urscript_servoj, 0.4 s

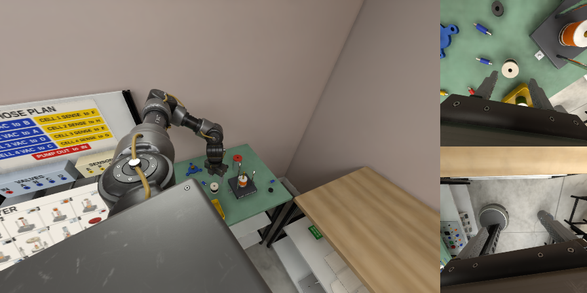R joints -21 130 23 112 -72 33 133, 421 -472 1320, 0 0 -100, 0 -100 0, 110. L joints 84 74 -118 111 -58 -13 143, 355 494 974, 0 0 -100, 34 -94 0, 62. Torso joints 926. Head 56 41. Camera 97 70 1631, 42 63 -65, 83 -56 0
servoj([-0.3624, 2.2684, 0.4032, 1.9498, -1.2508, 0.5731, 2.3151]) # right
rq_move(0) # right
servoj([1.4688, 1.2930, -2.0677, 1.9385, -1.0124, -0.2310, 2.5018]) # left
rq_move(110) # left
set_torso([0.926])
set_head([0.9793, 0.7127])

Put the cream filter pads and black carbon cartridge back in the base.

servoj([-0.3604, 2.2664, 0.4018, 1.9509, -1.2515, 0.5716, 2.3140]) # right
servoj([1.3594, 1.2654, -2.0849, 1.8694, -0.8925, -0.2554, 2.4503]) # left
